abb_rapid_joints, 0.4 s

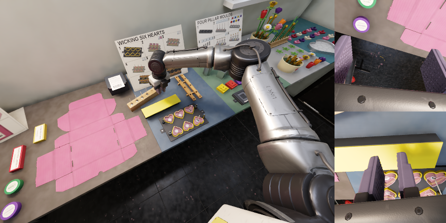R joints 97 42 -109 84 97 -76 40, 598 -288 900, -1 0 -100, -1 -100 0, 20. L joints 101 48 -93 69 95 -98 21, 620 407 1044, 0 0 -100, 0 -100 0, 94. Torso joints 265. Camera 215 -42 1400, 42 -32 -85, -61 -79 0
T_ROB_R: MoveAbsJ [96.9,42.4,-109.5,83.7,97.2,-76.3,39.8], vmax, fine, tool0;
T_ROB_R: g_MoveTo 20.5;
T_ROB_L: MoveAbsJ [100.5,48.3,-92.5,69.2,94.6,-97.5,21.0], vmax, fine, tool0;
T_ROB_L: g_MoveTo 94.0;
Set_torso [265.4];

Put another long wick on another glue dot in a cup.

T_ROB_R: MoveAbsJ [93.5,29.5,-106.8,64.4,99.1,-77.7,29.5], vmax, fine, tool0;
T_ROB_L: MoveAbsJ [100.5,48.4,-92.5,69.4,94.7,-97.5,21.2], vmax, fine, tool0;
Set_torso [264.3];
